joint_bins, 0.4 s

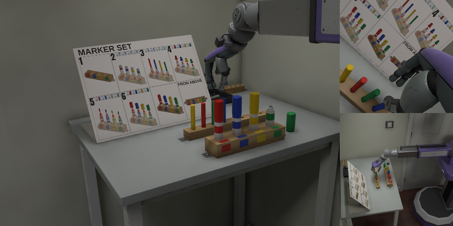R joints 5 86 159 11 -50 -19, 795 -23 146, 1 -1 -100, 99 17 1, 25, tips 15 27 122, 23 68 123, 7 68 123, -9 32 78, -18 32 70. Torso joints 651. Base. Camera -82 510 425, 87 -37 -33, -41 -91 -5

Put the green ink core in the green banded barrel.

126 128 127 128 127 129 70 128 128 128 128 128 128 128 128 128 128 128 128 128 128 128 128 128 128 128
